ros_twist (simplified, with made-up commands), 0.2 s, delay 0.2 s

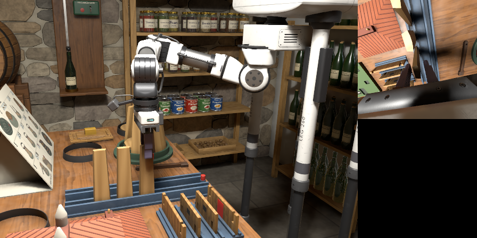R 681 170 159, 0 0 -100, -5 -100 0, 32. Base. Camera 893 978 502, -34 -90 -29, -94 35 2

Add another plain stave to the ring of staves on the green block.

twist: {linear: {x: 0.000, y: 0.000, z: 0.000}, angular: {x: 0.00, y: 0.00, z: 0.00}}
gripper: {position: 0.003}
cmd_vel: {linear: {x: 0.000, y: 0.000}, angular: {z: 0.00}}
